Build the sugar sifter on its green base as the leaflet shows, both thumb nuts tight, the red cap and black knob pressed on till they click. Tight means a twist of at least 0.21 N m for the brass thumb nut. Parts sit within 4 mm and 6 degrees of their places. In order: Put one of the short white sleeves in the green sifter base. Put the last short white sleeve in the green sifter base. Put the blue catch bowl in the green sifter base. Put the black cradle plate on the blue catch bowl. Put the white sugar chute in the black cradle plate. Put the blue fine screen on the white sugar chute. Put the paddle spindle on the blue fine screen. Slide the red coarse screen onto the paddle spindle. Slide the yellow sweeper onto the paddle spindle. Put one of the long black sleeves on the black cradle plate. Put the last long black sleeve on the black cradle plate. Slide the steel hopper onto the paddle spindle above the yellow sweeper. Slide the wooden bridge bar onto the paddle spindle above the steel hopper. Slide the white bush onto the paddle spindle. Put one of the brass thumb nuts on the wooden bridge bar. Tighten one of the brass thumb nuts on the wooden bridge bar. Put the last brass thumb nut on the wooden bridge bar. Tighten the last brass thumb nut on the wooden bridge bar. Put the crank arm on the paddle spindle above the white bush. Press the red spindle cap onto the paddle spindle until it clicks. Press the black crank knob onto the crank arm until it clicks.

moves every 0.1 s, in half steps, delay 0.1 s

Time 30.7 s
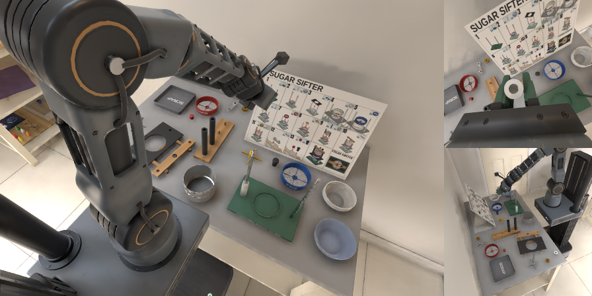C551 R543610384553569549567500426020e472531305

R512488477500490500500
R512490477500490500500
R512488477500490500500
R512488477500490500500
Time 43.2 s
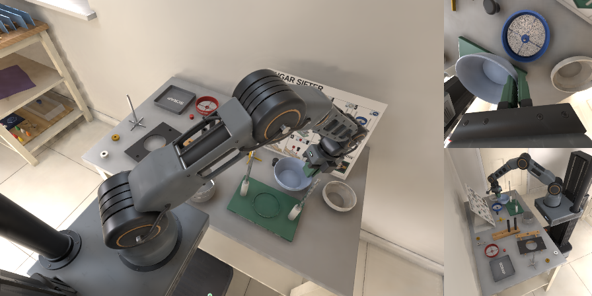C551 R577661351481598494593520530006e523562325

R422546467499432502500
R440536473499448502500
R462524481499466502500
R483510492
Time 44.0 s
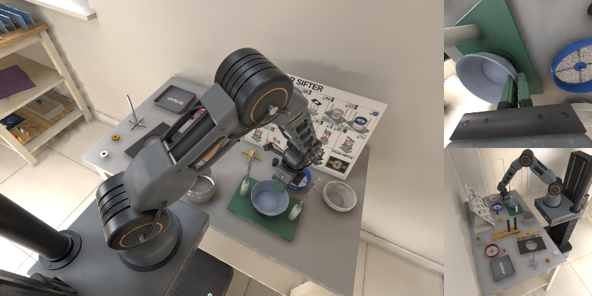C551 R560671345487598485567520571006e519558326

R500506500497500500500
R500508500496500502500
R500508500496500502500
R500508497496500502500
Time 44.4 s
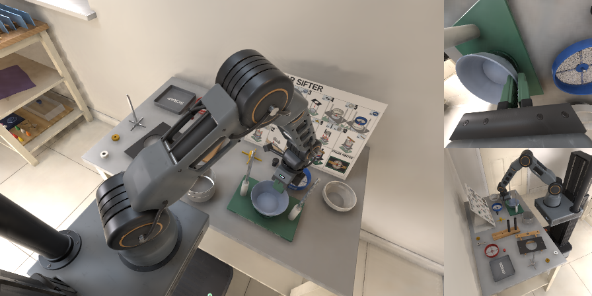C551 R560672345486598483567522571006e519559327

R498508499
R500508500
R500510500
R500510500
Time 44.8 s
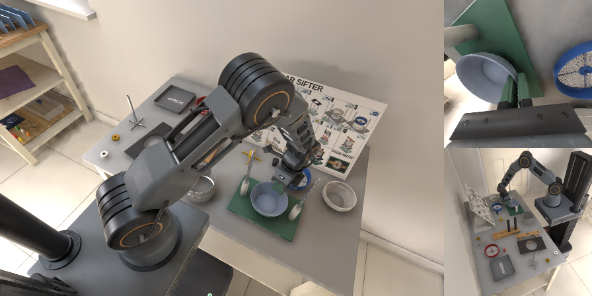C551 R560674345485597482567524570006e520561327

R500510500
R500500500
hold
hold
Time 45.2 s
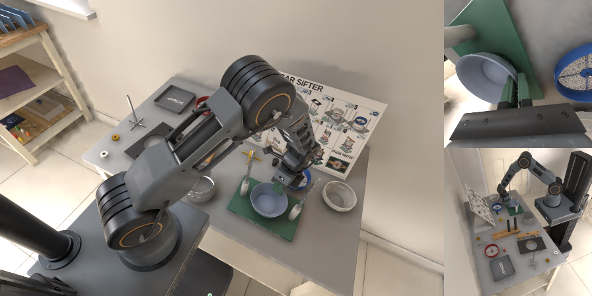C551 R560675344485597482567524570006e521561328

hold
hold
hold
R500500500500500500523
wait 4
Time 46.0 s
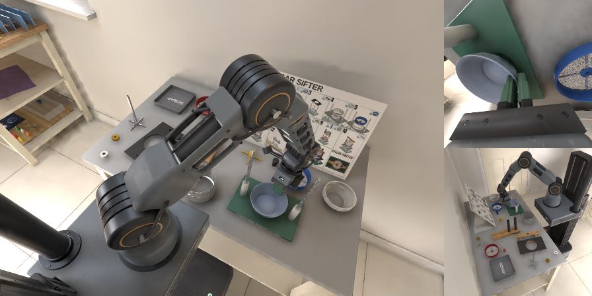C551 R560675344485597482567524570011e521561328

hold
hold
hold
hold
R501482506
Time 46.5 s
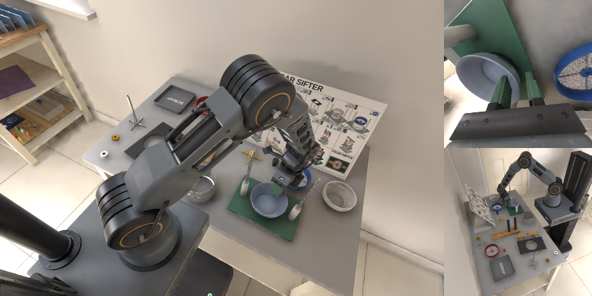C551 R560675344485597482567524570029e521561328

R502458514501502498500
R496456522501506498500
R484470528500510500500
R468474539501512498500
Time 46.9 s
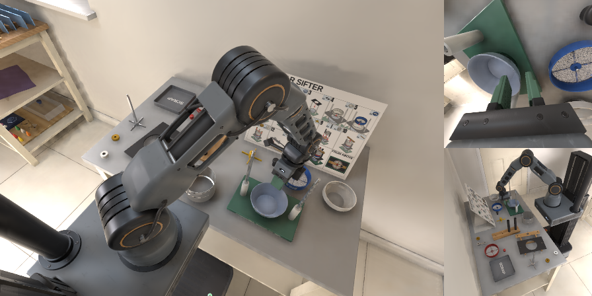C551 R559668348485597483569523568029e518558327

R450470550501512498500
R432464554501510498500
R415460554502508501500
R404454548502502501500
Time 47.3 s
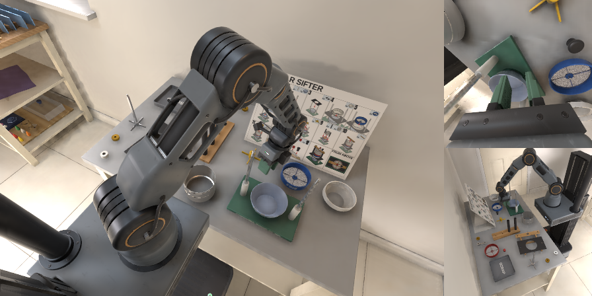C551 R547660359485598485575521563029e510552330

R402452541500496500500
R400454537499494502500
R399456534500494503500
R395460534
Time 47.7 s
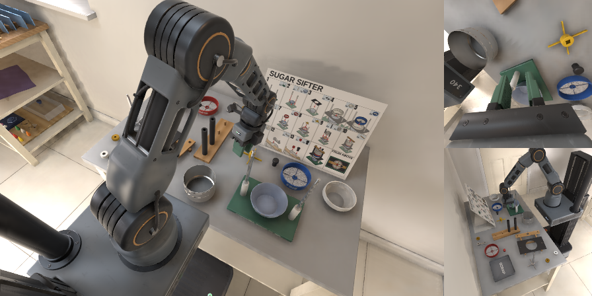C551 R522649369485598485573521565029e491542329

R394466535499502502500
R393478540500510500500
R390490543503520500500
R389504544504532498500
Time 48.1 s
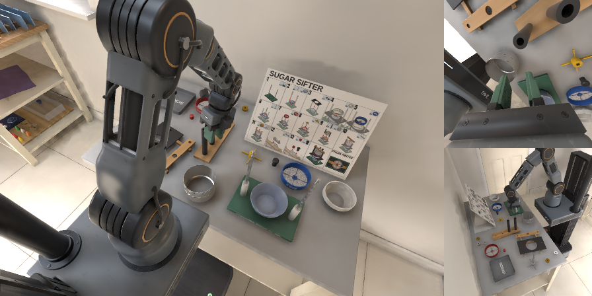C551 R497644378485598486578520559029e480538328

R394518548505542496500
R396530549505550494500
R401540548505558494500
R403546550504562491500
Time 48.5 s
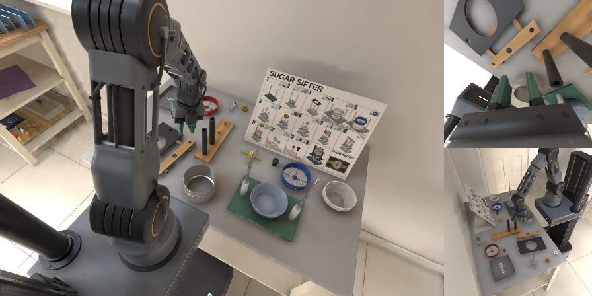C551 R474650388486599495595515527029e472539333

R404548551503564490500
R404550548502564491500
R404550548502564491500
R407548548500564490500
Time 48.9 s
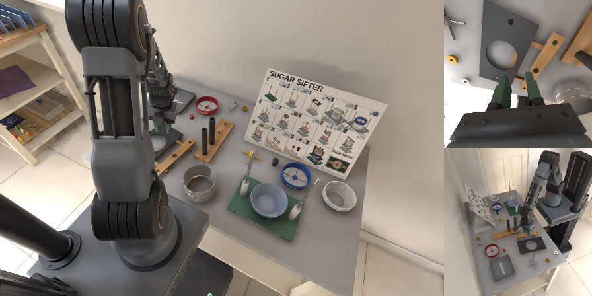C551 R453660399493600501598507479029e462546345

R410548547499562492500
R426540539499552494500
R445530526499538494500
R469518514500522497500
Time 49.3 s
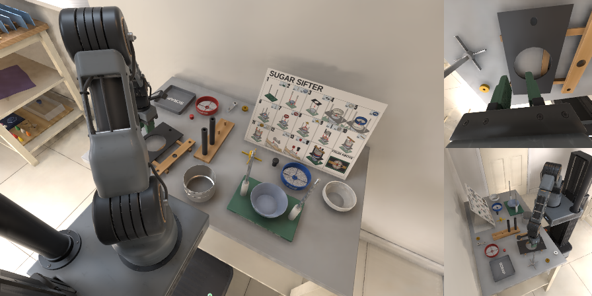C551 R438668407499600501584501446029e453554352

R488506506500508500500
hold
R502500501
hold
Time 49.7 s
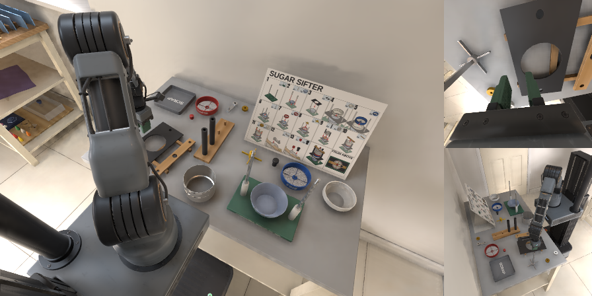C551 R435670408500600500580500440029e450557354

hold
R500520500
R498540499
R498548499
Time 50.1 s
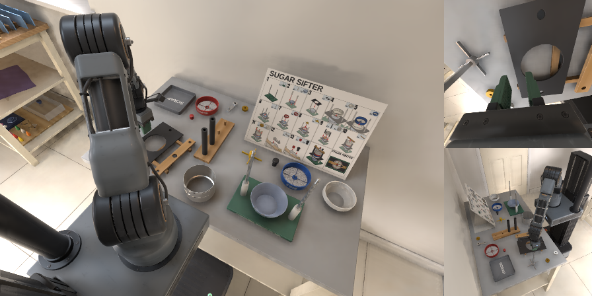C551 R435673408500600500580500440029e450558355

R500548500
R500540500
R500528500
R501514498
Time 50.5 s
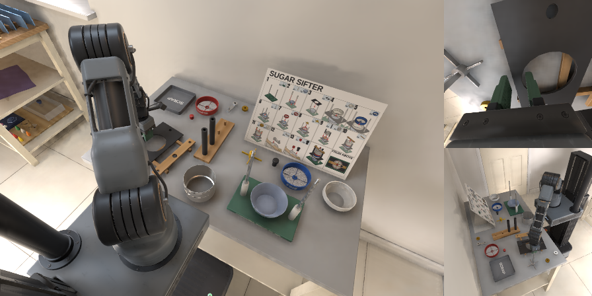C551 R435683408500600500580500440029e448565360

hold
R500502500
hold
R500500500500500500471
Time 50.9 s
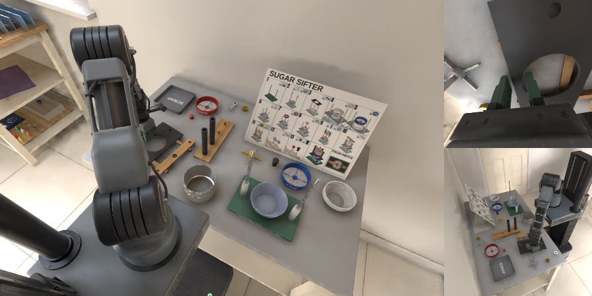C551 R435684408500600500580500440029e448565360

hold
hold
hold
hold
hold
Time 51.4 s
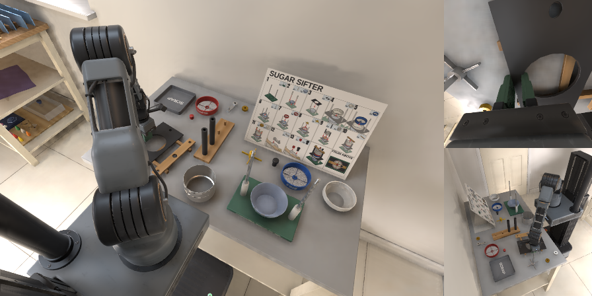C551 R435684408500600500580500440015e448565360

R500494500
R504472498500504500500
R512448494500510500500
R535430484500526500500
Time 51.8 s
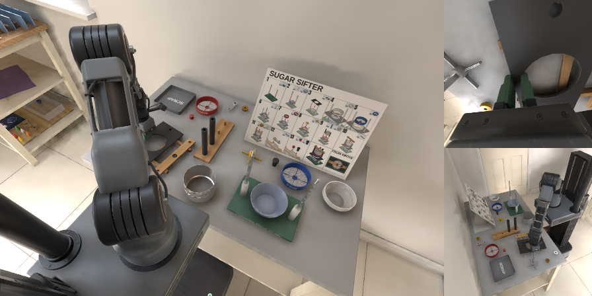C551 R435681408500600501579501439014e449563359

R558426473500542500500
R568424469498550499500
R571422466498554499500
R571422466498554499500
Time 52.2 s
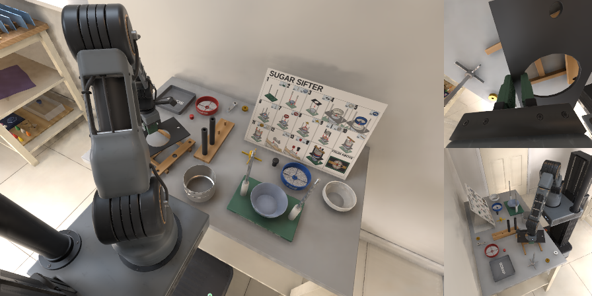C551 R446665403499600501559501419014e456550349

R571424466498554499500
R572424467498554499500
R572422467498552499500
R572422467498552499500
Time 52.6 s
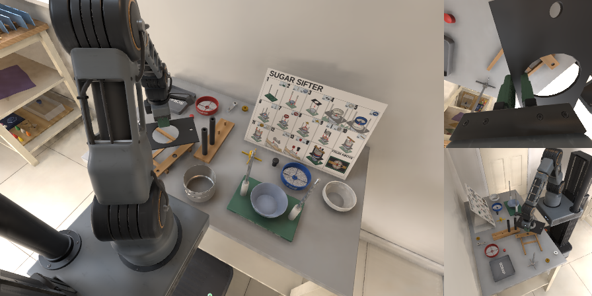C551 R462648395500600501521501402014e464539334

R574424465498552499500
R578430463498550499500
R582436461500546500500
R586446459500538500500
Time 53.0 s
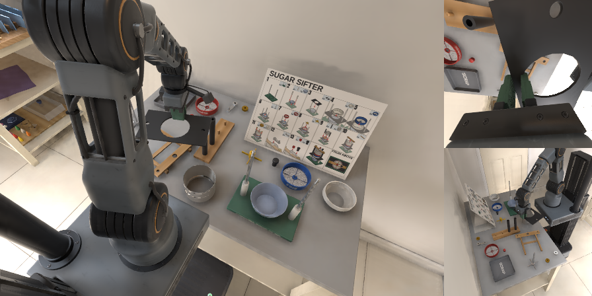C551 R478632387500600501482501402014e469533318

R591452458498532499500
R594462458498524499500
R598472456498518499500
R600484453498512499500
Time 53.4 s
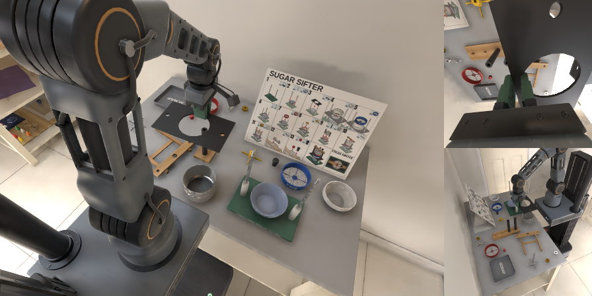C551 R501621376500600501457501410014e471531307

R600490453498506499500
R600496453
R600500453
R600500453
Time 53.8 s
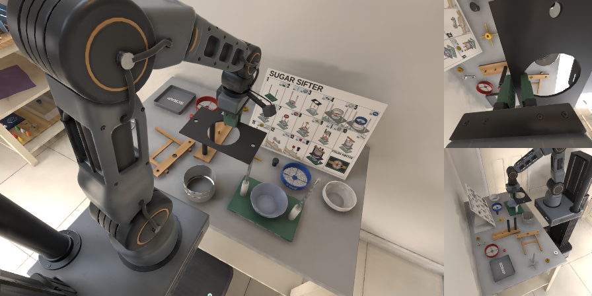C551 R522619366500600501453501412014e475531308

R596500455
R578500463
R556500475
R530500487
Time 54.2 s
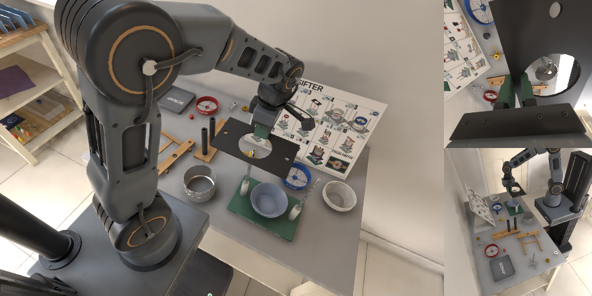C551 R541619357500600501453501412014e482533309

R510500497498500499500
hold
hold
R520500487
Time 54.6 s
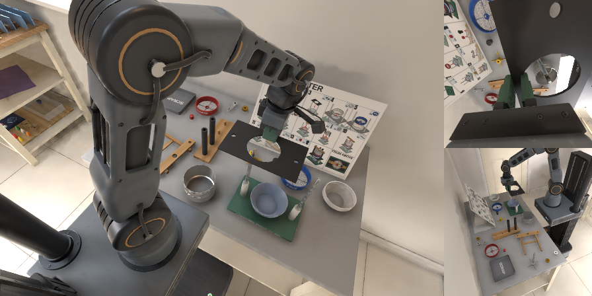C551 R543619356501600500453501412014e482533310

R538502473
R549502464
R550504463
R543508470
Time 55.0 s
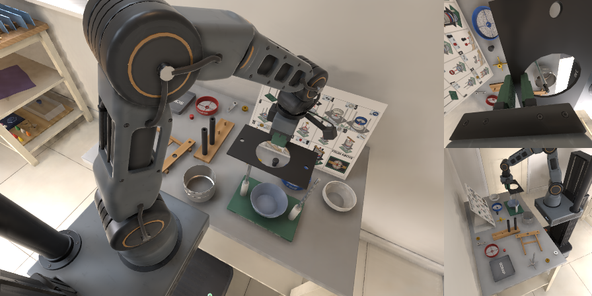C551 R550619351500600501453501412014e486534310

R528510479501502498500
R513506490
R502500497498500499500
hold
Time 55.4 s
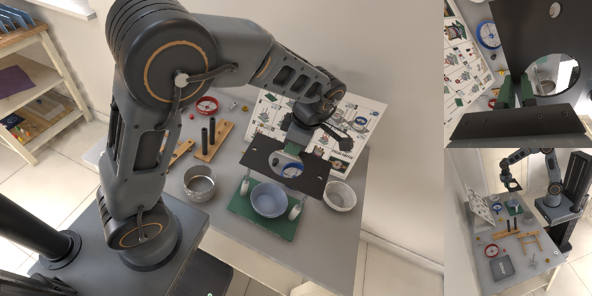C551 R557621346501600501452502412014e489535310

hold
hold
R499500502
hold
R500504500
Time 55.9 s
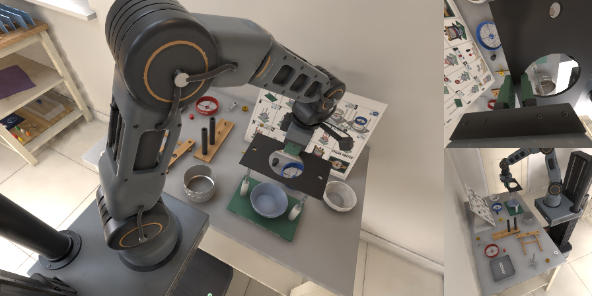C551 R557621346501600501452501412014e489535310

R500506500
R500506500
R498508499
R498508499
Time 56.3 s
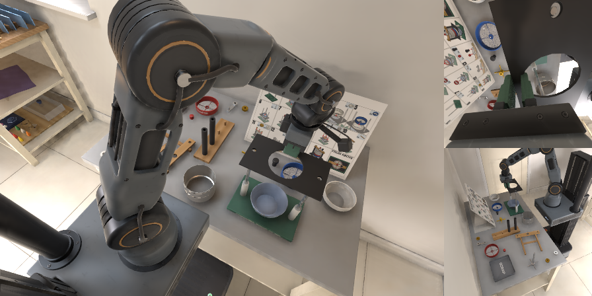C551 R557623346501600501452501412014e490535310

R500506500
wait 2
R500500500
hold
R500502500
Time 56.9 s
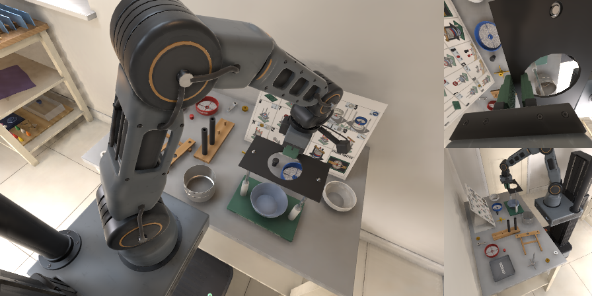C551 R557624346501600501452501412014e490535310

R500510500
R500522500
R500532500
R500542500
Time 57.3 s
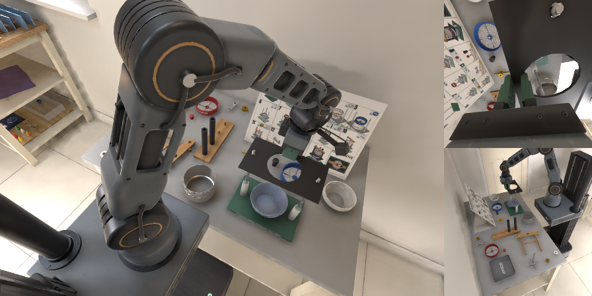C551 R557626346501600501452501412014e491536311

R500562500
R500580500
R498588499
R498586499
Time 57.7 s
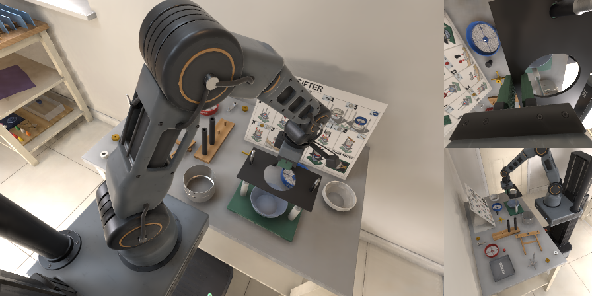C551 R557640346501600501452501412014e498539314

R498586499
R500578500
R500558500
R500536500
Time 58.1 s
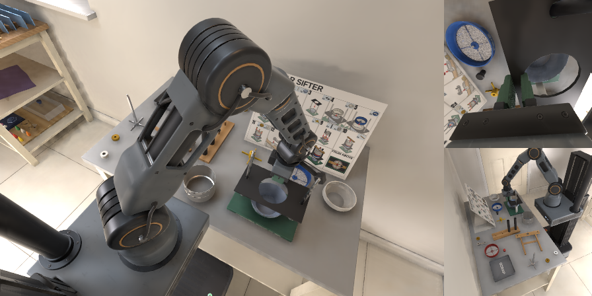C551 R557661346501600501452501412014e509547321

R501518498
R501506498
R501502498
hold
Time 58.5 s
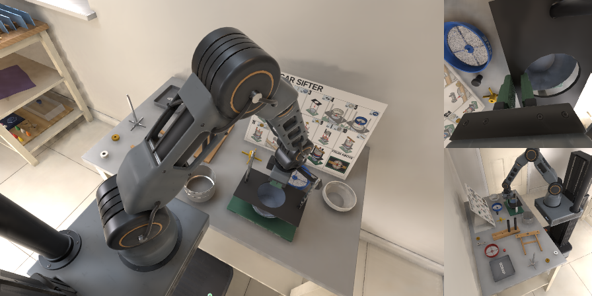C551 R557665346501600500452501412014e511549321

hold
R500500500500500500500
hold
hold
hold
R500500500500500500513
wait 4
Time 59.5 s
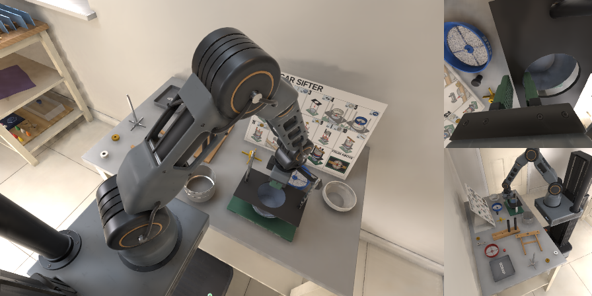C551 R557665346501600500452501412027e511549321

hold
R503492500500498500500
R509472502501496498500
R519462502501490498500
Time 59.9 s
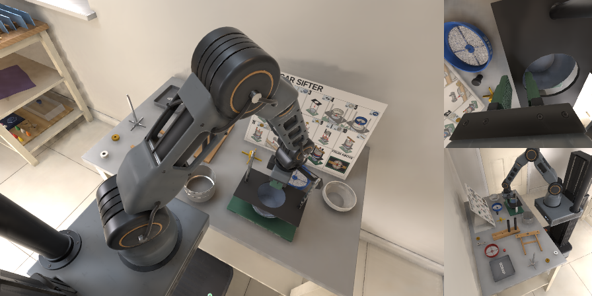C551 R558663346501600500453501412027e510548321

R532474504500480500500
R551496508499468502500
R579508512500454500500
R601514516500440500500
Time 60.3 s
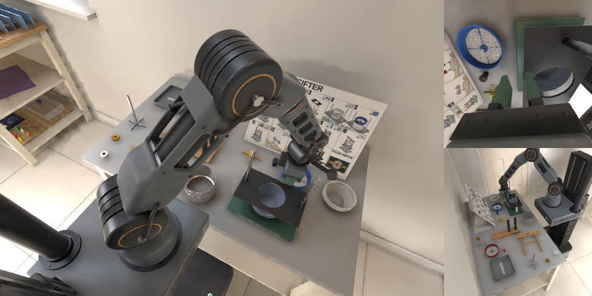C551 R570659348501600501477501403027e514551321

R614522515500432500500
R620526517500428500500
R620526517498428499500
R608526516500436497500
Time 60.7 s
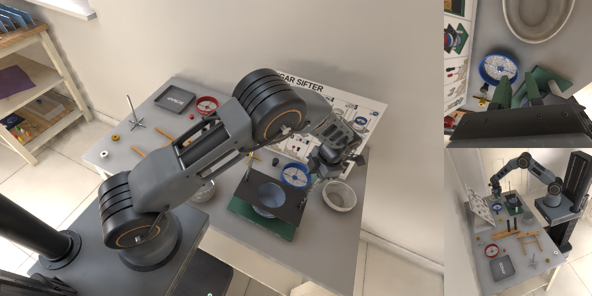C551 R593663351500600500524501403027e526565323

R583520512501450498500
R554512508501466498500
R525506504
hold
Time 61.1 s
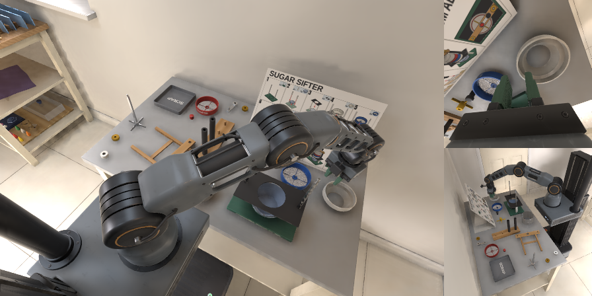C551 R608667353500600500554500416027e535584325

hold
R499526502500500500497
R497552500
R498556499
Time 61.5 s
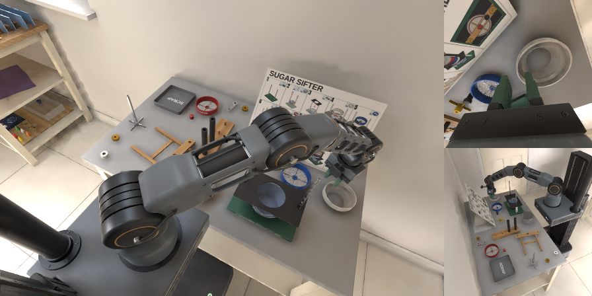C551 R608671353500600500554500416026e536586325

R500542500
R500524500
hold
hold
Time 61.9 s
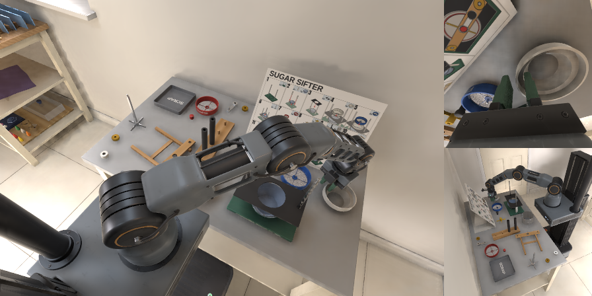C551 R608679353500600500554500416024e537592325

hold
R500500500498500499476
hold
hold
hold
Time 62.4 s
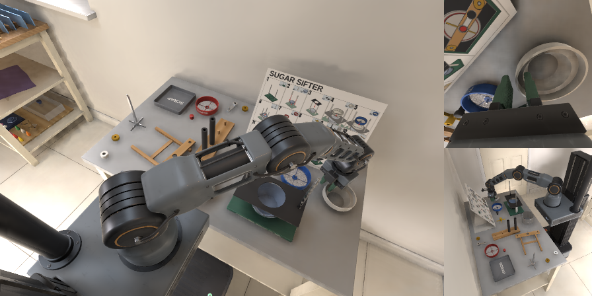C551 R608679353501600500554499416022e537592326

hold
hold
R500496500
R496474502
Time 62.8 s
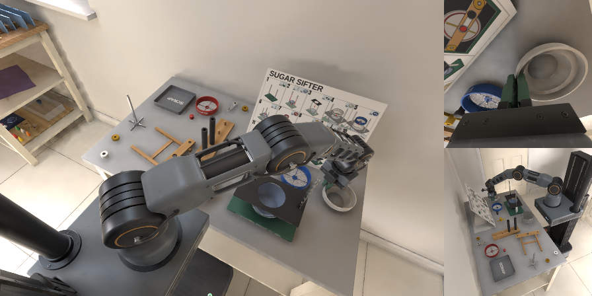C551 R608679353501600500554499416005e537592326

R486450505500504500500
R461438516500516500500
R435436526500526500500
R423434532500532500500
